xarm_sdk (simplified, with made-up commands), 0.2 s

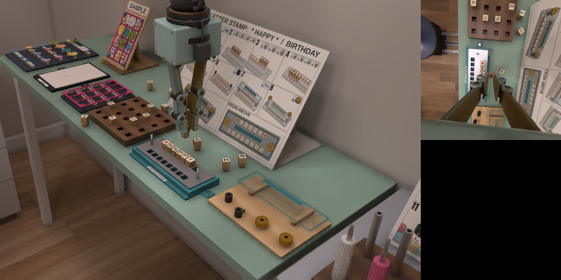R 850 -214 102, 1 1 -100, 100 -7 1, 16. Camera 269 -940 615, 57 64 -52, 76 -65 4
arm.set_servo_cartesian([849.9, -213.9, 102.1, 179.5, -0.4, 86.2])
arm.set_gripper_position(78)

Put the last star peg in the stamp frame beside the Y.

arm.set_servo_cartesian([828.1, -265.9, 101.1, 179.9, -0.1, 88.7])
arm.set_gripper_position(56)
